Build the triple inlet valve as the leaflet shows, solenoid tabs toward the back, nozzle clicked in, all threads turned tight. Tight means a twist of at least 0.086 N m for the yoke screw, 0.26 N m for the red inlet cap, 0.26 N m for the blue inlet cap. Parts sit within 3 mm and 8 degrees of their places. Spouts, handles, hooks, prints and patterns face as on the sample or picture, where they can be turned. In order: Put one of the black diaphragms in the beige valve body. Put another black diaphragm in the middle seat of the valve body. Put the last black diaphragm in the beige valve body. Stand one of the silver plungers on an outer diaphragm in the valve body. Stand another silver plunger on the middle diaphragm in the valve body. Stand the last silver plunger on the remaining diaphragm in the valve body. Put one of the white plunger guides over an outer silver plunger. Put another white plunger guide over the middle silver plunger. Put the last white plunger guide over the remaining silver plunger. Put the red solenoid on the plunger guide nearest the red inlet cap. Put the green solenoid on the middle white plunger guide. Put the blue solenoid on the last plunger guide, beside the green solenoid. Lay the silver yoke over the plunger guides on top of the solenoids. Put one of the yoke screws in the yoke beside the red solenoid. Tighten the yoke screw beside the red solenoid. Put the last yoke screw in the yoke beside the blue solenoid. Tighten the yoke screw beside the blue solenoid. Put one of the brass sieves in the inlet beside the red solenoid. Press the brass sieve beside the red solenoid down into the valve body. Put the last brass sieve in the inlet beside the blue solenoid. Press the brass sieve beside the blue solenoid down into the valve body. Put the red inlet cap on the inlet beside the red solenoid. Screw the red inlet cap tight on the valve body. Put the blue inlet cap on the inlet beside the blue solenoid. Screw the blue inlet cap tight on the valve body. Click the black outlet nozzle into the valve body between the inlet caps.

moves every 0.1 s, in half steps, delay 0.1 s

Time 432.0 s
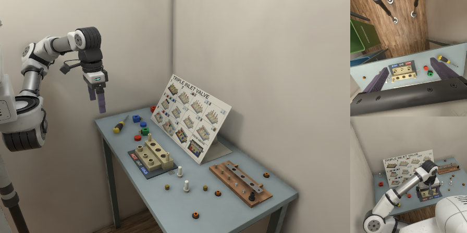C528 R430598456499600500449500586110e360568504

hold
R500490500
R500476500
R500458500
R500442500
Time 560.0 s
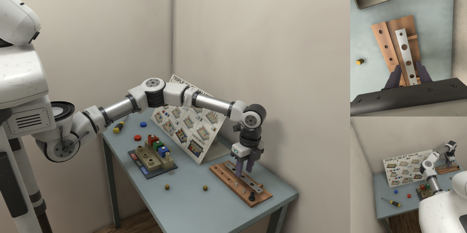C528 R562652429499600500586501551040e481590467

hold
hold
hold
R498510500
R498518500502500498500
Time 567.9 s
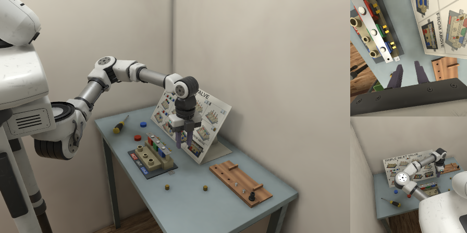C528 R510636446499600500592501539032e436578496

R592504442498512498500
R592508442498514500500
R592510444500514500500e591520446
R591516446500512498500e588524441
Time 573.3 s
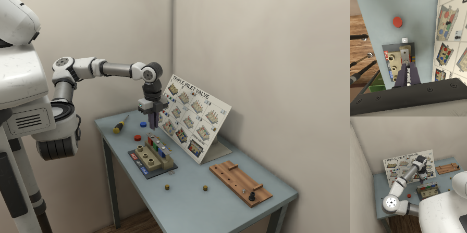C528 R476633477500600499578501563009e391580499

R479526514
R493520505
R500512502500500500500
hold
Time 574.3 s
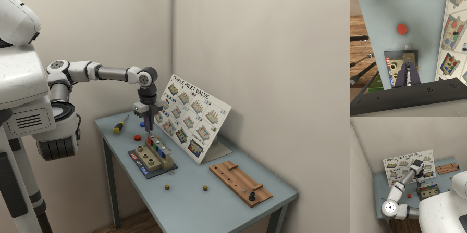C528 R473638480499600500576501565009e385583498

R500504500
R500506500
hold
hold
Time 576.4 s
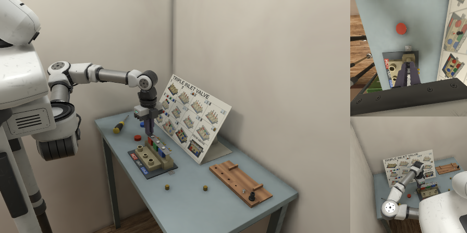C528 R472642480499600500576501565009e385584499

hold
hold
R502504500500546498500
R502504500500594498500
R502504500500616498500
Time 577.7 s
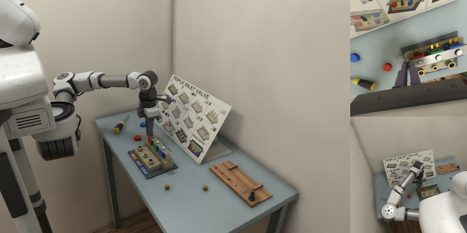C528 R473642480499600500535500406009e387597502

R500502500500616500500
R500502500500616500500e498498500
R500502500500616500500e496496499
R500502500500616500500
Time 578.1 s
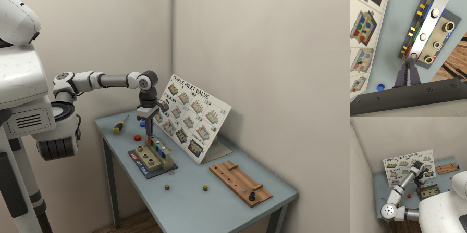C528 R473642480499600500452500412009e387597502

R500502502500616500500e498500500
R500502502500616500500e498490498
R500502502500616500500
R500502502500618500500e498498500
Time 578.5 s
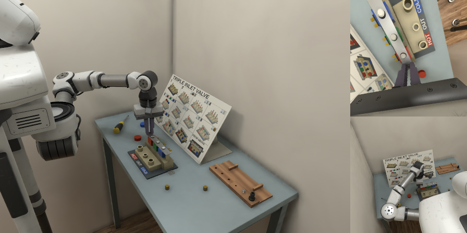C528 R473642480499600500403499478009e387596502

R500502502500616498500
R502500502502616498500e502504500
R502500502502616500500e500488498
R502500502502616500500
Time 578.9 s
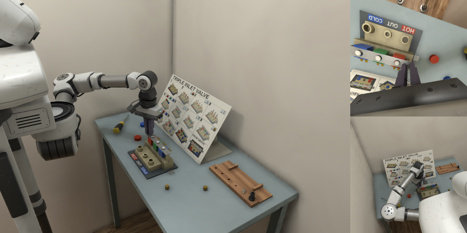C528 R472642480499600500419500559009e387598502

R502500502500616500500
R502500502500616500500
R502500500500608498500
R502500500500570498500
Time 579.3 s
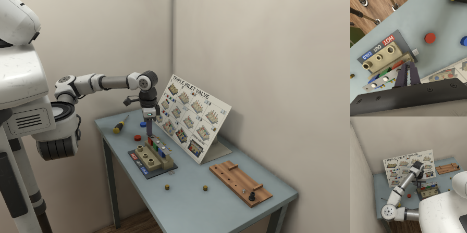C528 R472642480499600500490500600009e388601503

hold
hold
hold
R502500500500500500507
hold
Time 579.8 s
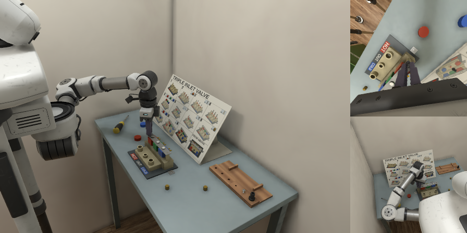C528 R472642480499600500511500599009e388603503

hold
hold
hold
hold
R500500500500450500500e492478497
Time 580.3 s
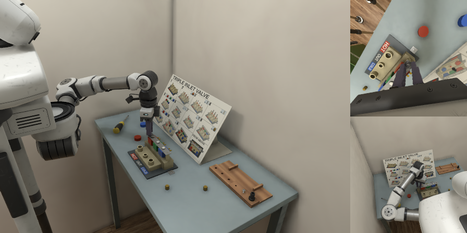C528 R473642480499600500512500599016e388603503

R498500500500400500500
R498500500500378500500
R500500500500378500500
R500500500500378500500
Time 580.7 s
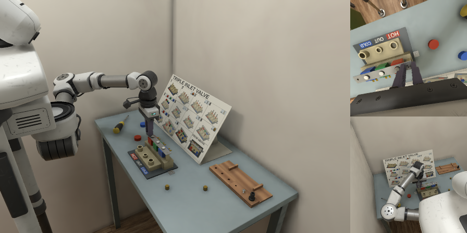C528 R472642480499600500437500578016e386596502

R500500500500378500500
R500500500500378500500
R500500500500378500500
R500498500500378500500
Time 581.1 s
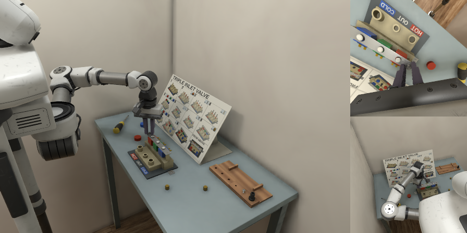C528 R472642480499600500400499499016e385587499

R500500500500378500500
R500500500500376500500
R500500500500376500500e499482494
R500500500500378498500e496496497
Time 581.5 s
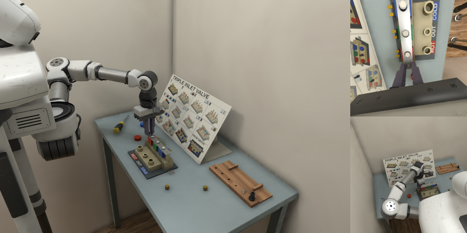C528 R472642480499600501430500428016e385580497

R500500500500378498500e498508502
R500500500500378500500e498498500
R500500500498378500500e502506502
R500500500500378500500e500498500
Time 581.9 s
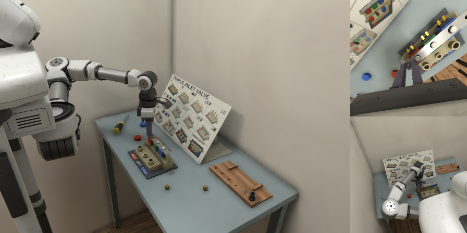C528 R472642480499600500523500403016e384580497

R500500500500378500500e500506502
R500500498500378500500
R500500500500378500500e500500500
R500500500500378500500e500498500
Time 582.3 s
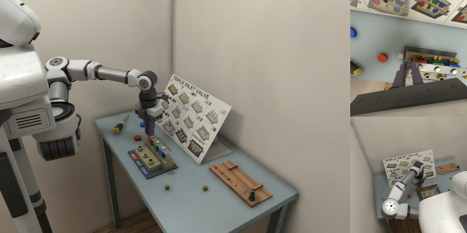C528 R472642480499600500585501447016e384579497

R500500500500378500500e501510504
R500500500500376500500e500496498
R500500500500376500500e500506502
R500500500500378500500e500496498
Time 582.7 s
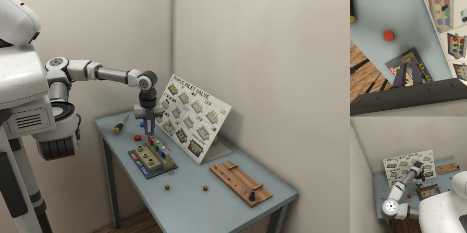C528 R472642480500600500594500534016e384580497

R500500500500386500500
R500500500500428500500
R500500500500472500500
R500500500
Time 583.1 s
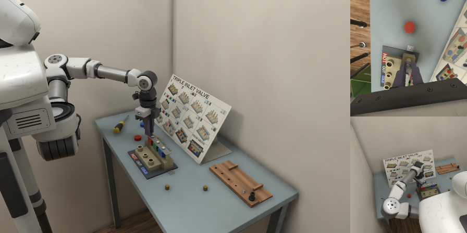C528 R472642480500600500554500584016e384576496

hold
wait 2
R500498500
hold
hold
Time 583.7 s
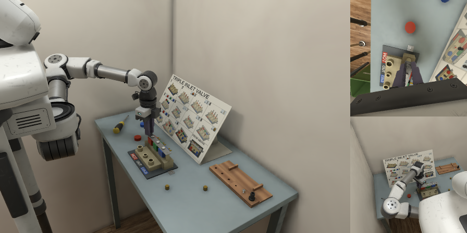C528 R472642480499600500554500584016e384576495

hold
R500500500500500500484
hold
hold
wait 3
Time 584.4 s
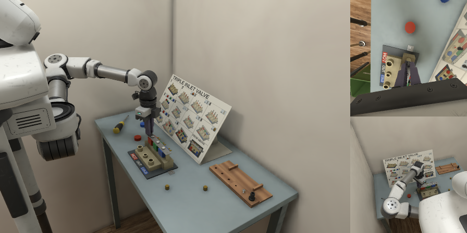C528 R472641480500600500554500584009e384576495

R500500500500526500500
R500500500500574500500
R500500502500610500500e501550518
R500500502500620500500
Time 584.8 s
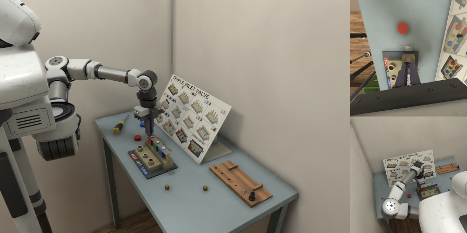C528 R472641480500600500579500561009e384579496

R500500502500622500500
R500500502500622500500
R500500502500622500500
R500500502500622500500
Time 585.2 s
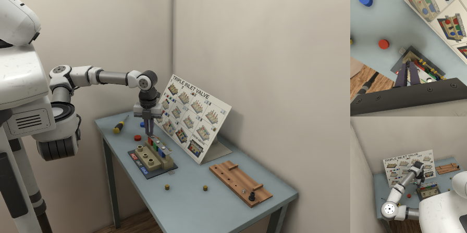C528 R472641480499600500597500476009e385589500

R500500502500622500500e506544511
R500502502500620500500e505530507
R500502502500620498500e498504500
R500502502500622498500
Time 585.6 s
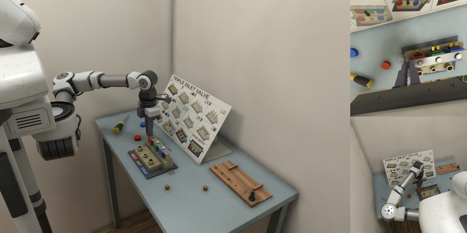C528 R472642480499600500543500410008e386596502

R500502502500622500500e502502500
R500502500500622500500e498496500
R500502500500622500500
R500502500502622500500e498494500
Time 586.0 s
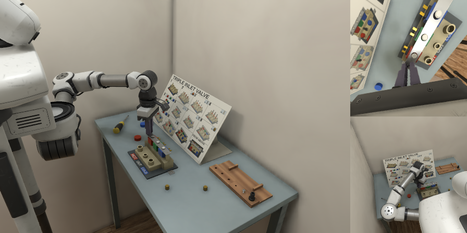C528 R472642480500600500456500410008e386596502

R500502502500622500500e500492498
R500502500500622500500e498498500
R500502500500622500500e498496500
R500502500500622498500
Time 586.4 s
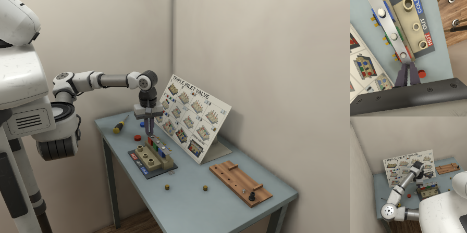C528 R472642480499600500403499478008e386596502

R500502500500622498500e500506500
R500502500500622500500e498498500
R500502500500622500500
R500502500500622500500e500490498
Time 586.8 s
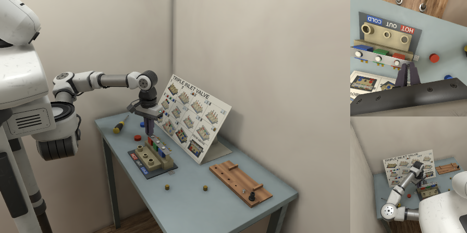C528 R473642480499600500421500562008e386597502

R500502500500622498500
R500502502500622498500e500516502
R500502502500596500500
R500502500500548500500
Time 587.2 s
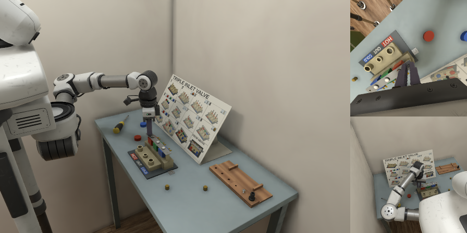C528 R473642480500600500497500600008e387598502

hold
hold
R500502502500500500510
R500502502500500500507
